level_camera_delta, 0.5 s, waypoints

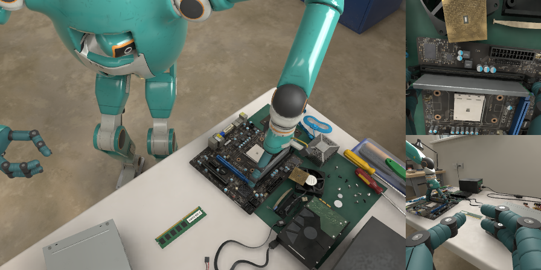R -343 654 438, 95 8 -31, -31 -1 -95, 20, tips 0 -19 145, 12 18 146, -12 18 147. L 182 817 533, -1 100 -2, -67 -2 -75, 126, tips 0 87 138, 12 -86 139, -12 -79 144. Camera 835, 0 79 61, 100 0 0

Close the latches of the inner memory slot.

R500500500500500500501t500500500i500501500m500500500 L499500500500500500500t500490505i500508504m500503502
